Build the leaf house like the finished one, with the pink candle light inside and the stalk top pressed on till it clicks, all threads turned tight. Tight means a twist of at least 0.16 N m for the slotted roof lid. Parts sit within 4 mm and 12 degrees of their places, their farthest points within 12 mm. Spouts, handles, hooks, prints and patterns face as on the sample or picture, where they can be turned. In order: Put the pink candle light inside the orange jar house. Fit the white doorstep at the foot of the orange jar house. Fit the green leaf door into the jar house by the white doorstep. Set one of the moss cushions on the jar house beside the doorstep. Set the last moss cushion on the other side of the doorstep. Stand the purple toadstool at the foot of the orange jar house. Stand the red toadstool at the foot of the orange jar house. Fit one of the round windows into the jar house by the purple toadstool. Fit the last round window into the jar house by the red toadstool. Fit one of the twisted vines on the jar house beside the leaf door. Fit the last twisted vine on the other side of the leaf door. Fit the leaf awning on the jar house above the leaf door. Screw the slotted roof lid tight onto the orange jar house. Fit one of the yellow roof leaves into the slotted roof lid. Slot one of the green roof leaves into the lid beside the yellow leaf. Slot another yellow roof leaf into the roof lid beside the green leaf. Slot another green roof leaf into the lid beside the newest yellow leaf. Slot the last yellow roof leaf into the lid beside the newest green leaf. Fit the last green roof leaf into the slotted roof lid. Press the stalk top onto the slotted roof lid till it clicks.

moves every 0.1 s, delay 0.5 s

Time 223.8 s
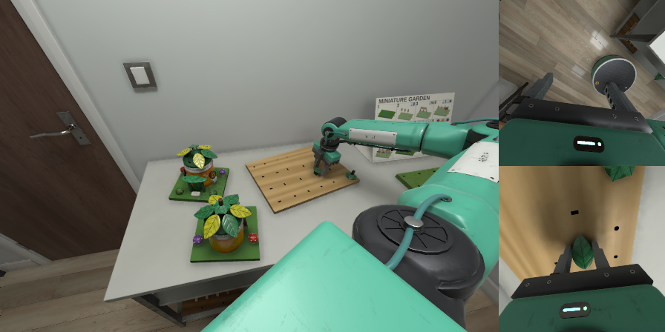C543 R578646397499600501538501407040e629560324 L353577213501600499580500561110e383526125 E462542

R490471497500506500500
R475468495500514500500
R460470493500522500500
R449476492500527500500
R443481492500530500500
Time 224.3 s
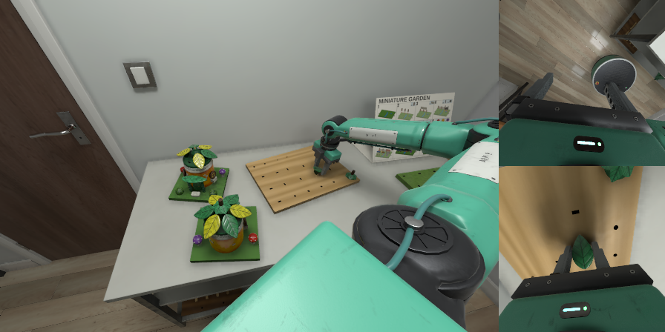C543 R577642397499600501537501407040e630560323 L353577213501600499580500561110e383526125 E462542

R442483491500531500500
R442483490500532500500
R443483490500532500500e469504533
R443483491500532500500e465501533
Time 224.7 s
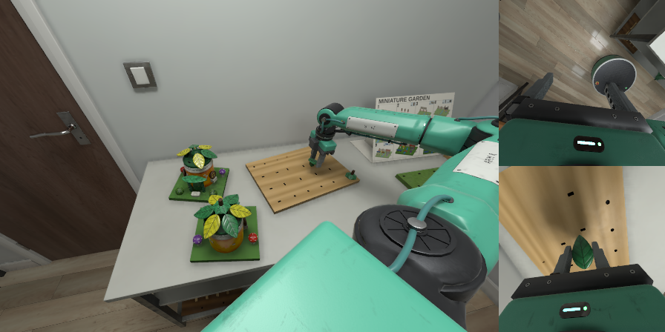C543 R564629395499600501513501401040e627561328 L353577213501600499580500561110e383526125 E462542

R442483491500532500500e463500532
R442483491500531500500
R443483491500531500500
R443483491500532501500
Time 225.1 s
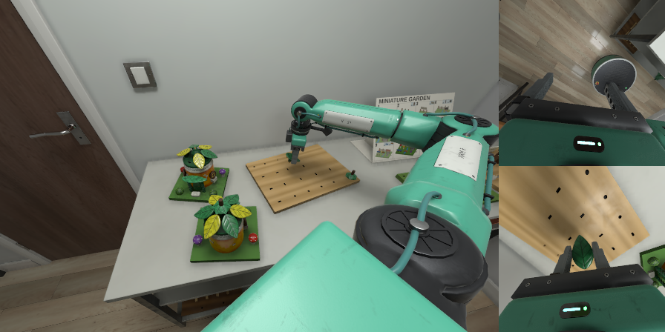C543 R539622391500600501466501406040e615565342 L353577213501600499580500561110e383526125 E462542

R443483491501532501500
R443483491500532500500
R443483491500532500500
R443483491500531501500e445493516
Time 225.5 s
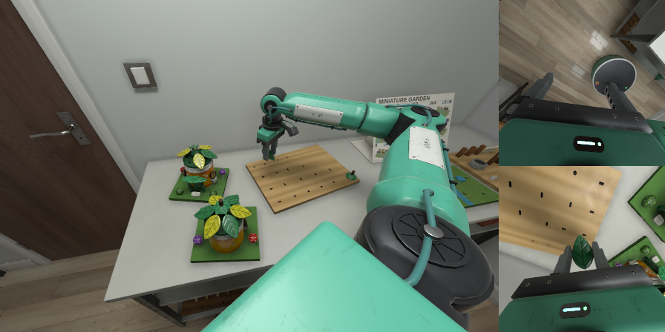C543 R513615388501600500427501432040e597565355 L353577213501600499580500561110e384526125 E462542

R443483491501531501500e444492512
R444483491501532500500e445491508
R443483491501532500500
R444486491500531501500
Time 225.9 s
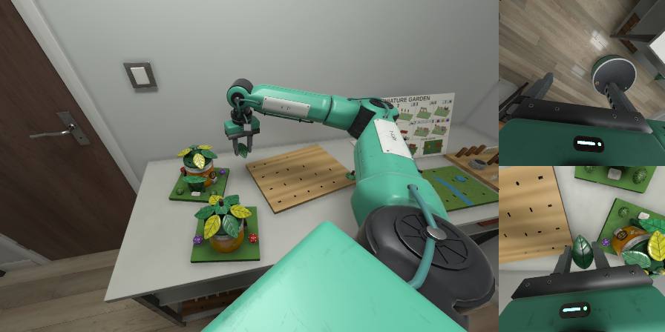C543 R487608384500600500403500475040e575564365 L353577213501600499580500561110e384526125 E462542

R452499492500527501500
R463515494501522501500
R478525497501513501500
R491527499500506501500
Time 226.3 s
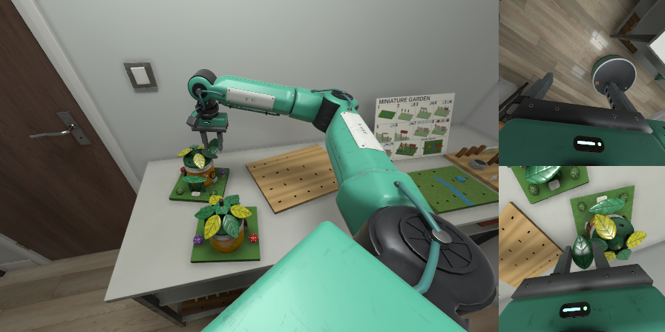C543 R462600380500600500402500522040e550559369 L354577213501600499580500561110e384526125 E462542

R499520500
R502513500
hold
hold
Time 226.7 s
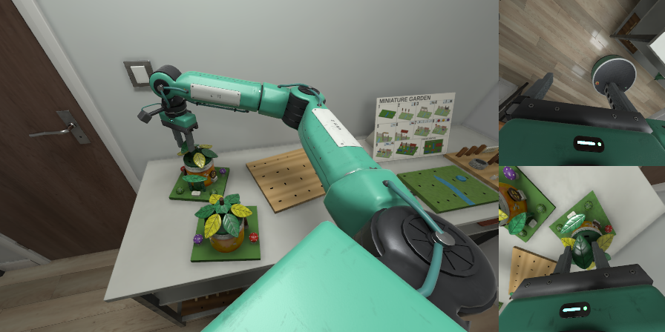C543 R442602378500600501417500556040e534561369 L354576213501600499580500561110e385526125 E462542

hold
hold
hold
hold
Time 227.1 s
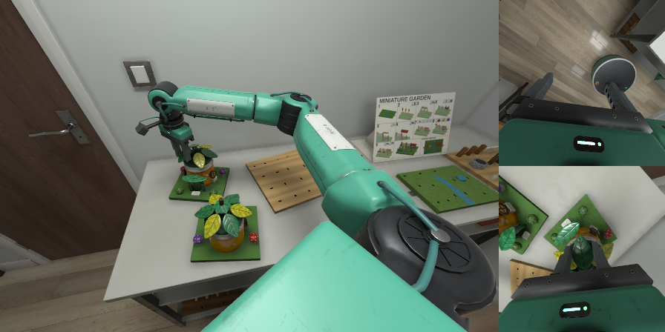C543 R441610377499600500419499559040e534564369 L354576213501600499580500561110e384526125 E462542

R502500500
R503500500
hold
R502499500
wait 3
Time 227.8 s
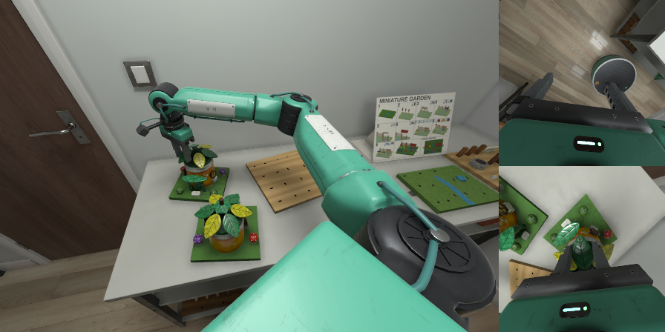C543 R441610378499600500419499559040e534564369 L354576213501600499580500561110e384526125 E462542

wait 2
R501500500
R501501500500500499500
R501502500
R501503500
R501503500500501500500
R502503499
R502504499
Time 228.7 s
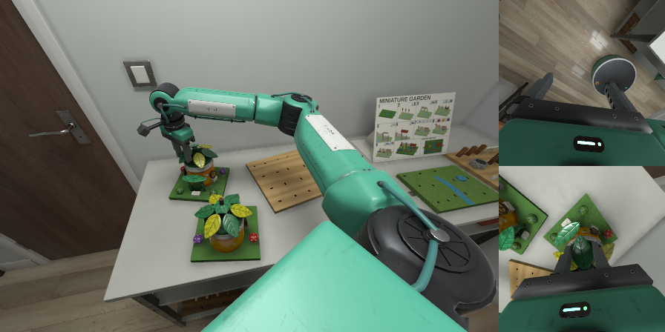C543 R441610378499600500419499559040e534564369 L354576213501600499580500561110e384526125 E462542

R501504500
R501503500
R501503500
R501504500
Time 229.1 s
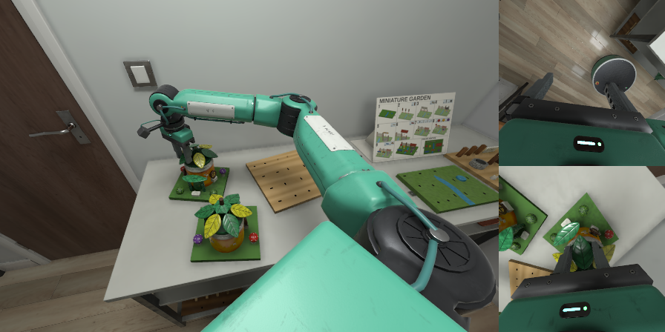C543 R441612378500600500419500559040e534565369 L354576213501600499580500561110e384526125 E462542

R501504500
R501503500
hold
hold
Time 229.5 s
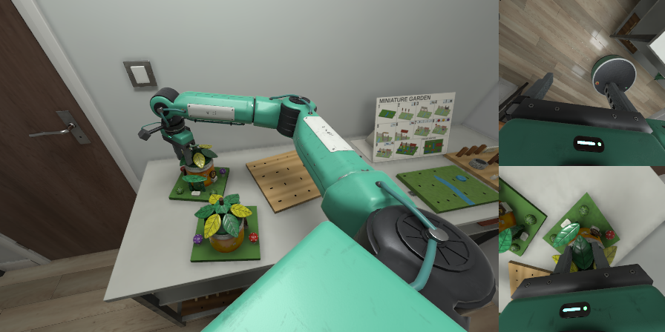C543 R441614378501600500419500559040e534566369 L354576213501600499580500561110e384526125 E462542

R501501500
R501500500
hold
hold
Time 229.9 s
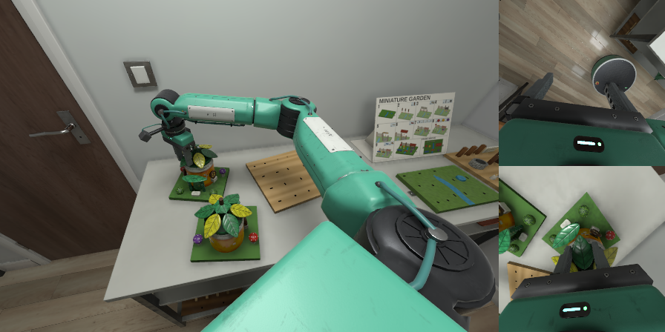C543 R441615378500600501420500559040e533566369 L353576213501600499580500561110e384526125 E462542

R501500500500500500510
R501500500500500500506
hold
hold
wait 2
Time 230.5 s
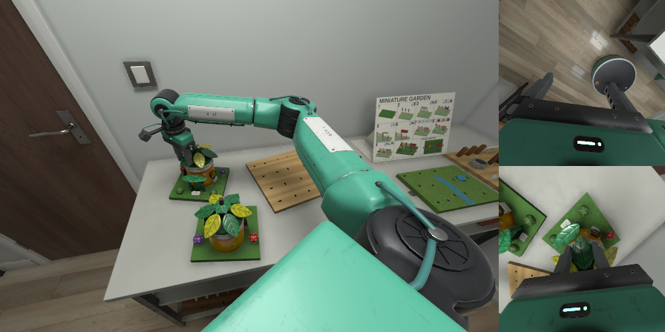C543 R441614378501600500420500559040e533566369 L354576213501600499580500561110e384526125 E462542

R502491500
R503482500
R511473501
R522470501500499501478
R541479503
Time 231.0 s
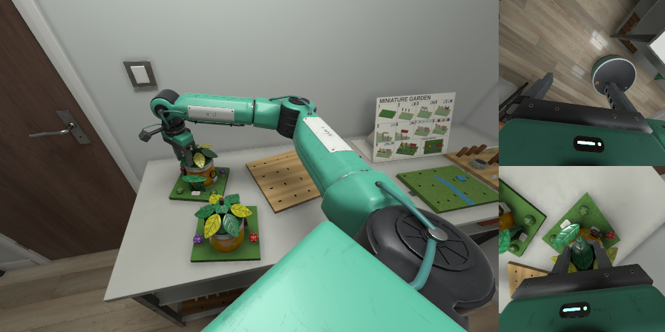C543 R441615378501600500420501559046e533566369 L354576213501600499580500561110e384526125 E462542

R557492505
R564502505
R564507505e558501495
R563510505499499499500
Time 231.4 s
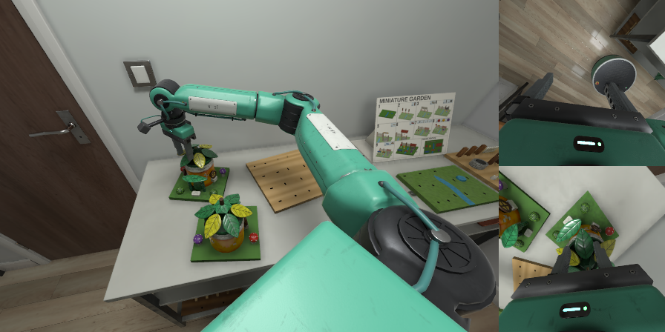C543 R446604378500600500419500559046e538562369 L354577213501600499580500561110e385526125 E462542

R562511504
R562512504
R562511505500499500500
R562511505
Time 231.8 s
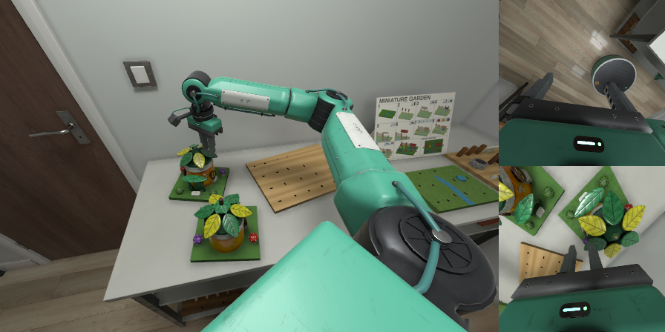C543 R471605380500600501419499559024e563563368 L353577213501600499580500561110e384526125 E462542

R562511504
R562511504
R562511504
R561511505500499500500
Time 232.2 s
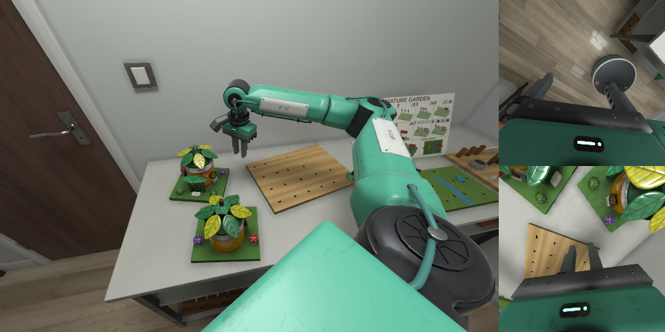C543 R495610382500600500418500558024e582564363 L353577213501600499580500561110e384526125 E462542

R561511505
R562511505
R562510504
R561510504
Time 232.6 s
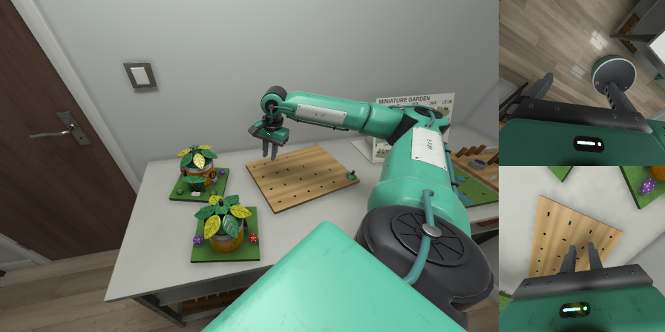C543 R525616384500600500418500557024e611565346 L353577213501600499580500561110e384526125 E462542

R561511504500499500500e523495467
R561511504e519499469
R561511505
R560511504
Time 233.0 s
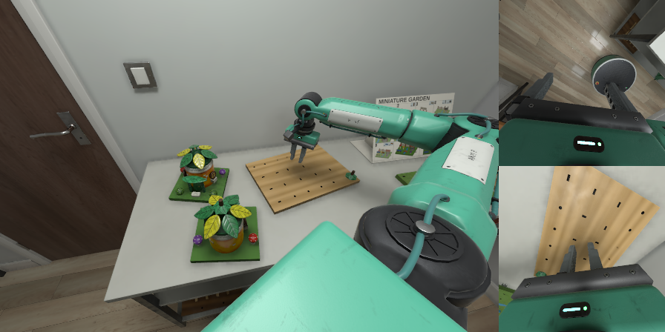C543 R553621387499600500417499556024e626562329 L353577213501600499580500561110e383526125 E462542

R558511504
R554512504501499500500
R550513503
R540513503e503501493
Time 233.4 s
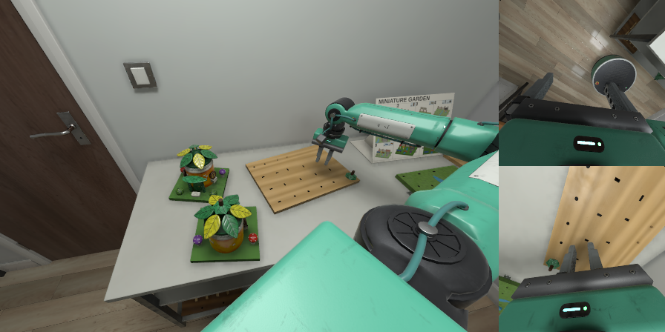C543 R579626389499600500417499556024e635560314 L353577213501600499580500561110e383526125 E462542

R531513502500500499500e502502495
R517511501
R507509499
R501505499
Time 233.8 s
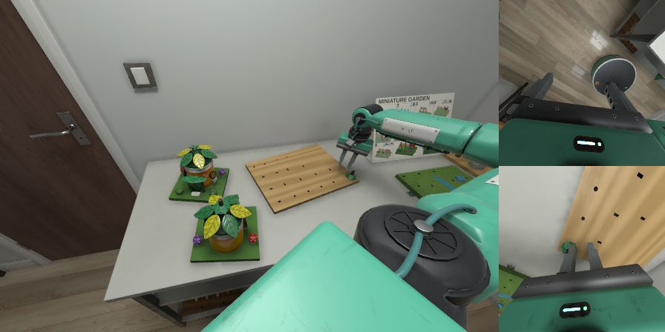C543 R601631390499600500416499555024e638557307 L353577213501600499580500561110e383526125 E462542

R500501499
hold
hold
hold
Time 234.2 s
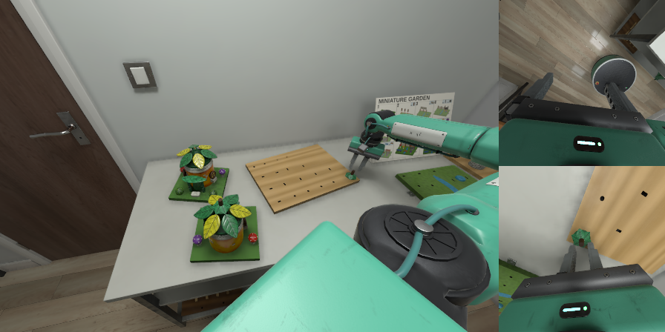C543 R612637391500600500416499555024e639557305 L353577213501600499580500561110e383526125 E462542

hold
R499498498
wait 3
R500507499
R500513498
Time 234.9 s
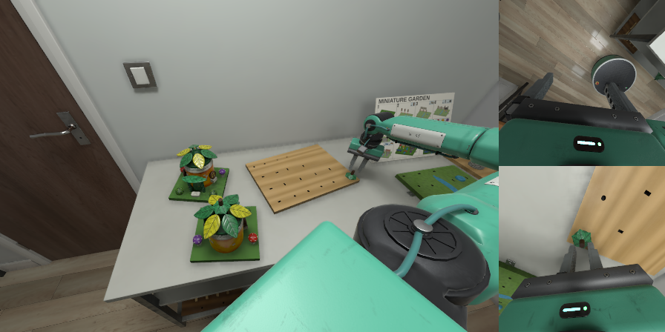C543 R612638391500600500416500555024e639557305 L353577213501600499580500561110e383526125 E462542

R501514498
R501511499
hold
R500500499
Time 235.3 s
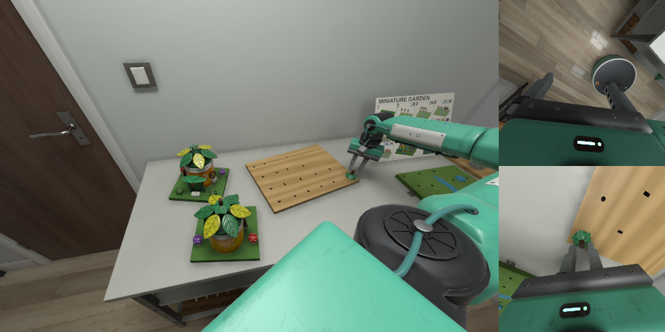C543 R612639391500600500416500555024e639557306 L353577213501600499580500561110e383526125 E462542

R500499499500500500476
hold
hold
hold
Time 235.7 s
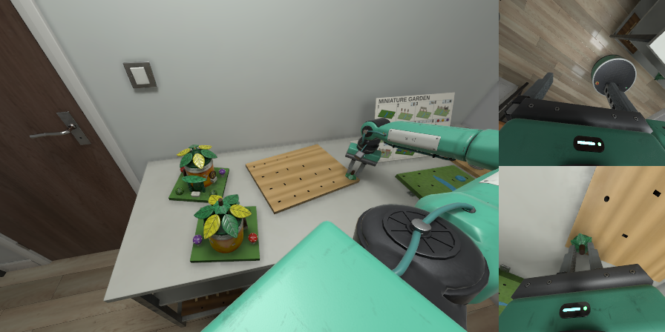C543 R612644391500600500416500555024e638557307 L353577213501600499580500561110e383526125 E462542

hold
hold
hold
hold
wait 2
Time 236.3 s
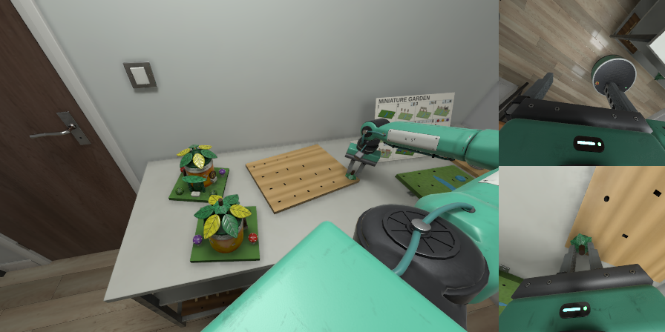C543 R612644391500600500416500555017e638557307 L353577213501600499580500561110e383526125 E462542

R499491499
R495484498
R480480498
R464480498e498505506
R450480499
R443480499
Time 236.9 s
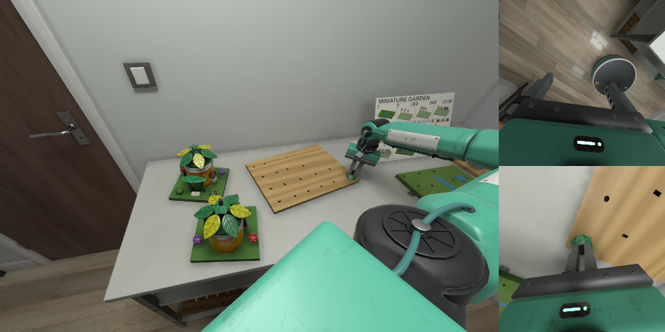C543 R612643391500600500416500555011e638557307 L353577213501600499580500561110e383526125 E462542

R440481498
R439483498500501500500
R439484498
R439483498
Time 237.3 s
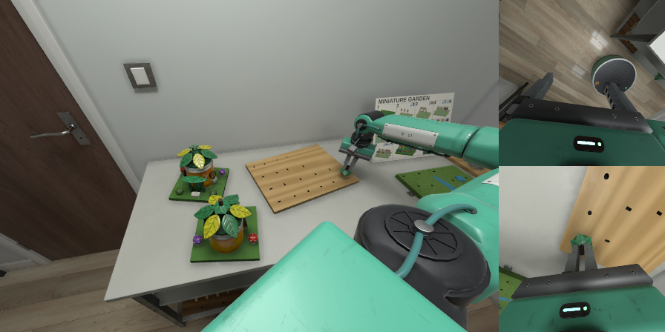C543 R597634391500600500416500555011e637559309 L353577213501600499580500561110e383526125 E462542

R439483498
R440484498500501501500
R440484498
R440483498
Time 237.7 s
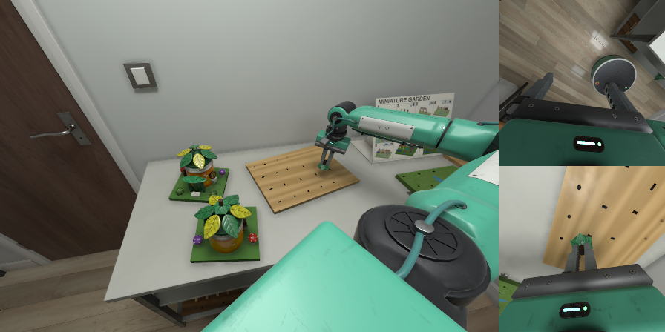C543 R570627391500600500417500556011e631560321 L353577213501600499580500561110e383526125 E462542

R440483498500501500500e461504538
R439483498e458500537
R439484498
R440484498
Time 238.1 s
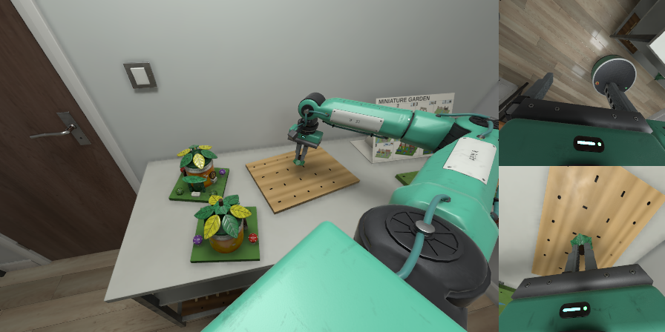C543 R543620390500600500417500556011e620563336 L353577213501600499580500561110e383526125 E462542

R440483498
R440483498501501500500
R439483498
R440484498
